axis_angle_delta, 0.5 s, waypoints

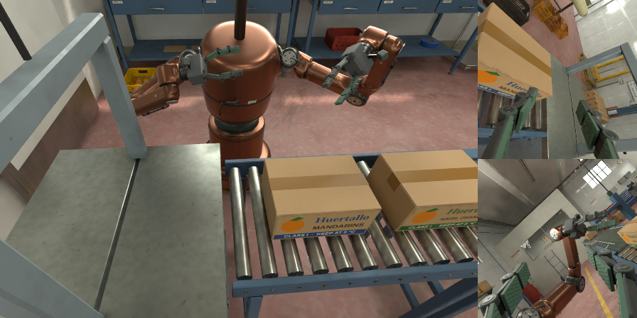R 471 -41 336, 6 97 22, 89 4 -45, 91. L 657 271 310, 67 -65 -36, -26 -66 70, 65. Camera 1382 -111 740, -71 7 -71, 8 100 1

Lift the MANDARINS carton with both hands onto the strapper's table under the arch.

right position: 7.8 4.7 -2.1; rotation: 0.78 0.34 -0.53 36.4
left position: 4.8 0.6 -1.6; rotation: -0.36 0.75 0.56 16.0
